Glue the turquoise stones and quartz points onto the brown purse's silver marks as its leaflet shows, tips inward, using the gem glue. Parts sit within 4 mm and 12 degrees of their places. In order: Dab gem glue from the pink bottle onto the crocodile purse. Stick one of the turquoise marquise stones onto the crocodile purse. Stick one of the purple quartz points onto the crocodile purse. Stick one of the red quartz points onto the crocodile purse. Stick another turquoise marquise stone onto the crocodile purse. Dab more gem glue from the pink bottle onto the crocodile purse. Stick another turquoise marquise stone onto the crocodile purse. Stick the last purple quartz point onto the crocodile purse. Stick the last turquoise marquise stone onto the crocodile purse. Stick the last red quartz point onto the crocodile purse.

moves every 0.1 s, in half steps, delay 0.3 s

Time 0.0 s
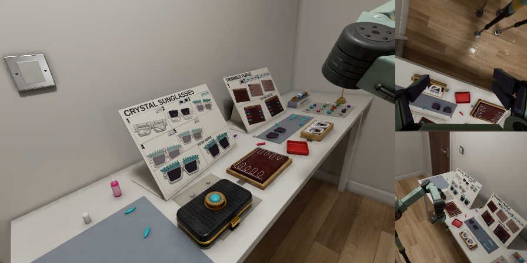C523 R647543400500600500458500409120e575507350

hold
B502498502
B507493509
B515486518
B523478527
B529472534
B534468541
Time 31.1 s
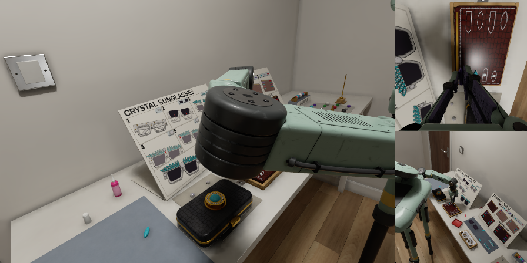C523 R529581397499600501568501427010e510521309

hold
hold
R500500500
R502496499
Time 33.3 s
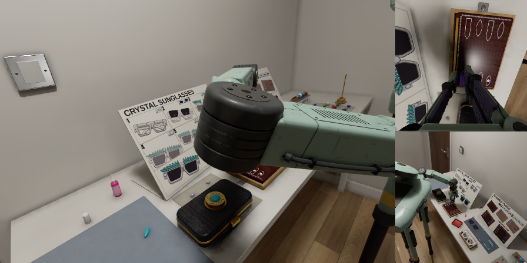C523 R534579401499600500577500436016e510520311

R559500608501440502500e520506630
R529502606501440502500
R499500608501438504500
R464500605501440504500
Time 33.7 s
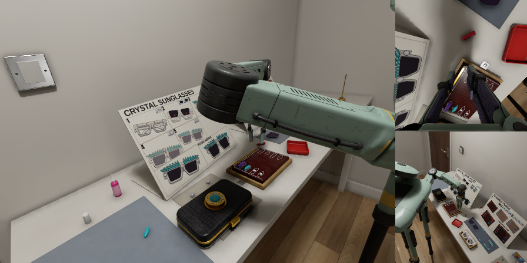C523 R550578424498600498597501474026e511515341

R433500603502440503500
R411502602504440505500
R403502601504438505500
R405504597502442506500
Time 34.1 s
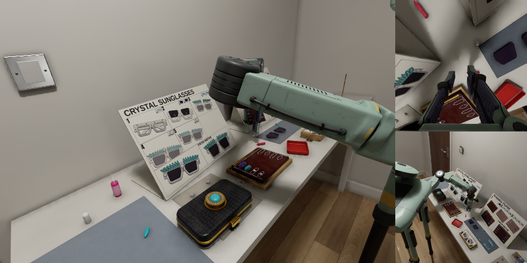C523 R548578446497600496598504519026e518514362

R410510590502446506500
R427524573502456506500
R457540540504476505500
R479540516502490503500
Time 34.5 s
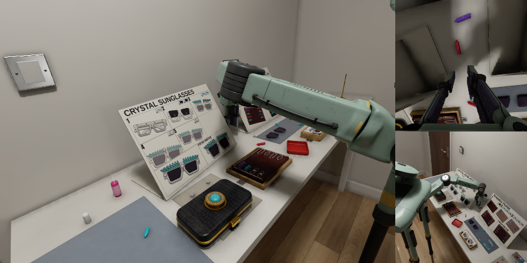C523 R529579468496600495581506559026e526518378

R490522503
R496506501
R497500500501500502500
hold
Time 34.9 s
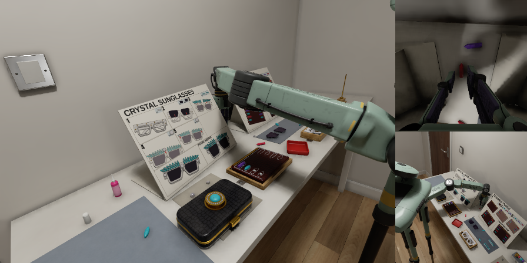C523 R521585476496600494570507571026e533525389

hold
R500516497500500500494
R500534497
R500538497
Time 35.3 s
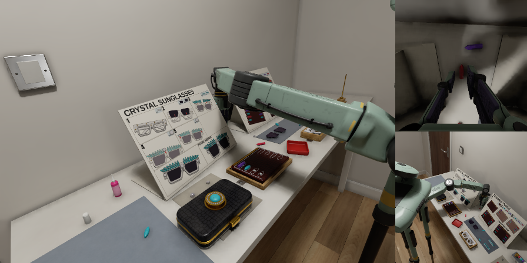C523 R521586476495600495570507571026e533525389

R500528500
R500514500500502500500
R500506500
hold
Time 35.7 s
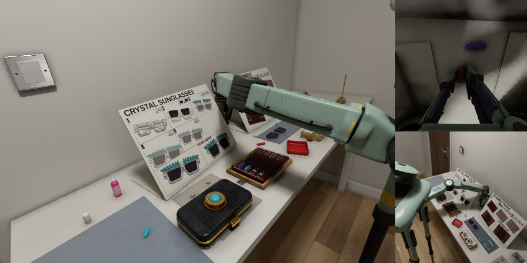C523 R521592475495600495570507571020e532527388

R500502500500500500497
hold
R500504500500500500489
hold
hold
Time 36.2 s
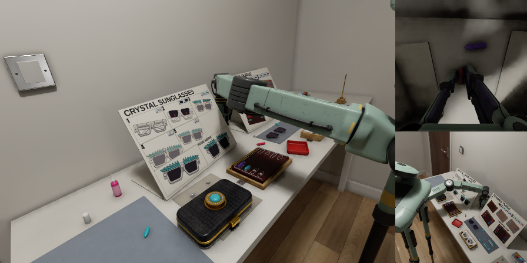C523 R521593475495600495570507571020e531528388

hold
hold
R500502500500500500497
hold
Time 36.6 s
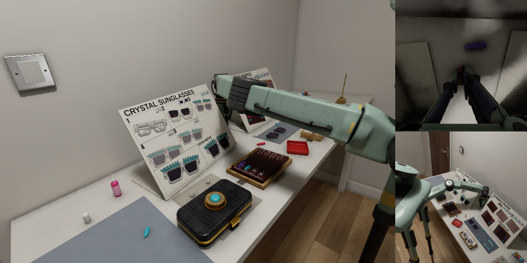C523 R521593475495600495570507571010e531528388

hold
R500472497
R507444492500504500500
R522428476500514500500
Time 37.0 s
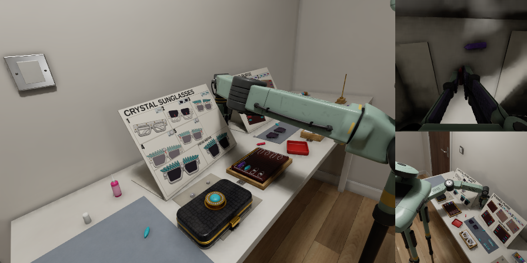C523 R521593475495600495570507571010e531528388

R542438456499526498500
R561462434499538498500
R577484417499548496500
R587496407498554494500
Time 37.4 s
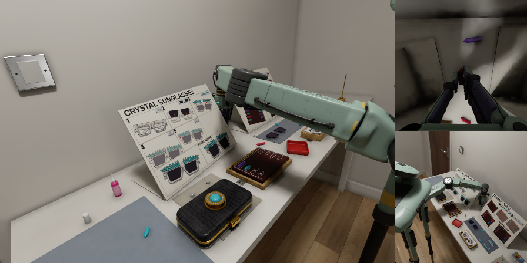C523 R525582472495600496575507566010e530523385

R589500403498556494500
R584500402496556495500
R573502400496556495500
R551502394498556494500
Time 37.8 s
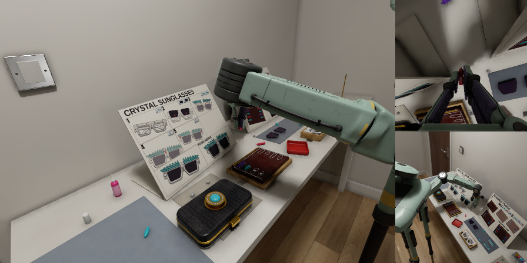C523 R541578454495600497593505535010e522515370

R522500393498554494500
R493500385499556496500
R471502384499556496500
R457502382498556497500
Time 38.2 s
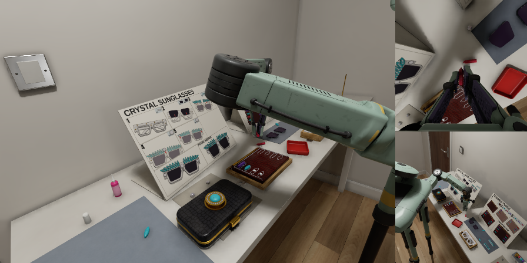C523 R554578432497600499600503495010e516513355

R450500380498556497500
R447500380498556497500e494550359
R449504386499554496500e507554362
R462520416499540498500e510546397
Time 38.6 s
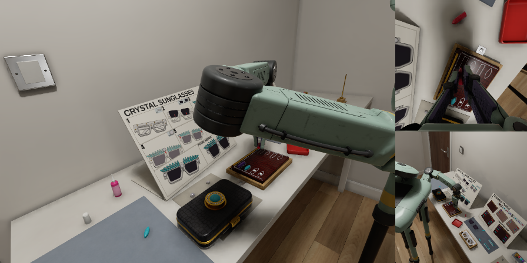C523 R547578408498600500590502456010e510516330

R476536445499524498500
R489540476497512500500
R494534492
R500520500
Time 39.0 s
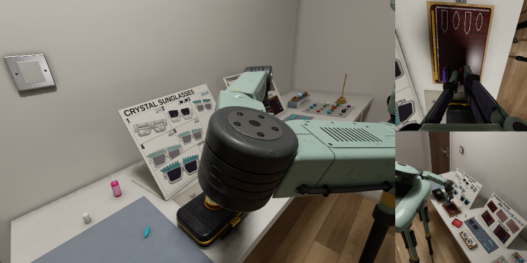C523 R538581387499600501570501429010e510526302

hold
hold
R502504499500500500503
hold
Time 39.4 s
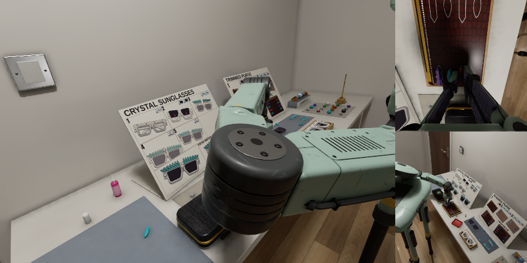C523 R537586385499600500568500427010e511530299

R500496500
R500486500
R499466498
R495446496
R474444485499492498513
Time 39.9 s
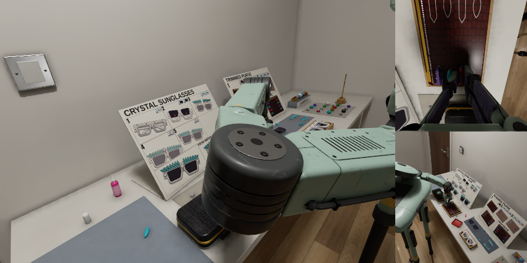C523 R537586385499600500568500427013e511530299

R439456466499484498500
R410476447500476500500
R392490436500470500500
R387498433500468500500
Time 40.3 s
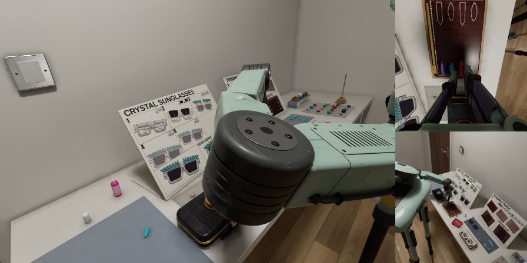C523 R535577384500600500570500428013e512526297

R383500431500468500500e541478439
R385502431498470501500
R387500433500470503500
R385500434500468503500
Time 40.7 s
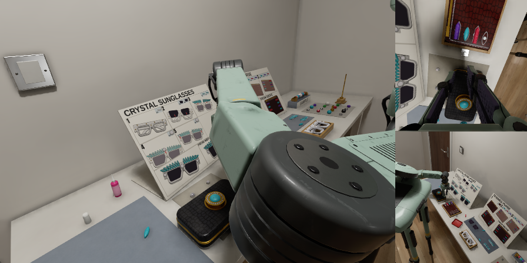C523 R514573371501600500583500444026e519528282

R381500429498468501500
R387500433498470501500
R388502434500468503500
R397514440500470503500
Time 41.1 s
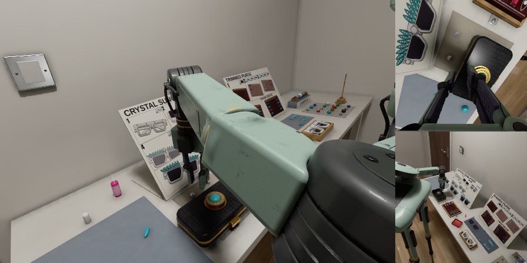C523 R489573357501600500593500464026e524525274

R417536453500478503500
R440552467500486503500
R471558484500492503500
R489546496
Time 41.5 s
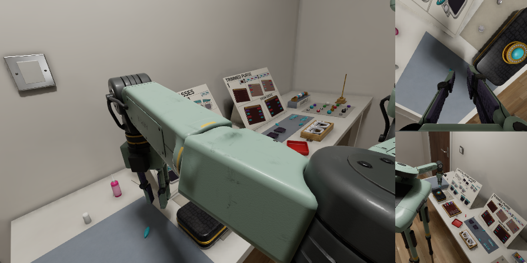C523 R466574342501600501599499486026e524526274

R497522500
R500504503
hold
hold
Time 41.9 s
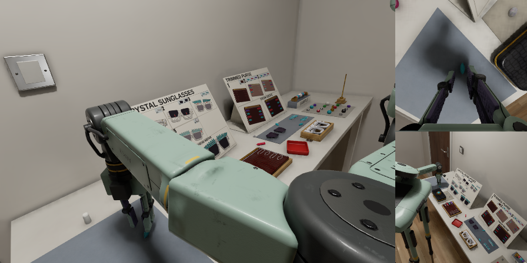C523 R458585338500600501600500493026e523532275

hold
R504518502500500500494
R508536504
R507540502499498498500
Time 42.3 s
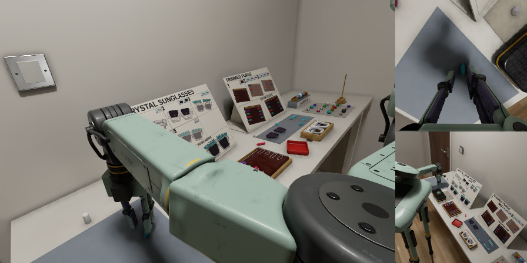C523 R458586338500600500600500493026e523532275

R503530500
R501516502
hold
R501508502500500500496
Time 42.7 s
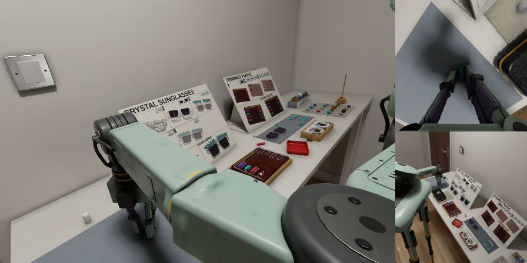C523 R459591338500600500600500494020e523535274

hold
hold
hold
R498508501500500500492
